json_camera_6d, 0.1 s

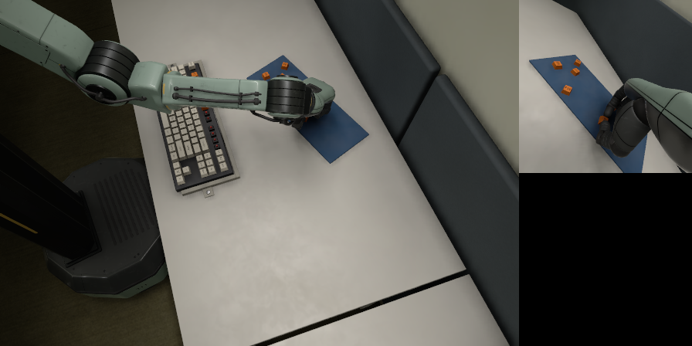R 117 -140 956, 6 44 90, 58 -74 33, 2, tips 22 40 129, 25 69 131, 8 52 80, -13 50 71. Camera 1620, -5 -44 -90
{"arm": {"position": [0.117, -0.140, 0.956], "rotation": [-0.810, -0.505, 0.297, 0.584, -0.744, 0.326], "gripper": 0.002, "thumb": [0.022, 0.040, 0.129], "index": [0.025, 0.069, 0.131], "middle": [0.008, 0.052, 0.080], "ring": [-0.013, 0.050, 0.071]}}

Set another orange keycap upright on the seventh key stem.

{"arm": {"position": [0.117, -0.139, 0.955], "rotation": [-0.638, -0.675, 0.370, 0.768, -0.593, 0.242], "gripper": 0.000, "thumb": [0.022, 0.044, 0.127], "index": [0.024, 0.066, 0.129], "middle": [0.008, 0.053, 0.078], "ring": [-0.013, 0.051, 0.069]}}
